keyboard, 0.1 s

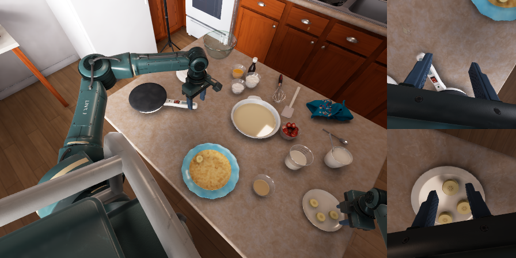R 542 754 99, 11 99 -2, -23 0 -97, 45. L 10 606 509, -1 100 0, -71 -1 -70, 60. Base. Camera 811, 0 85 53, 100 0 0

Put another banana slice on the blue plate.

R> f9
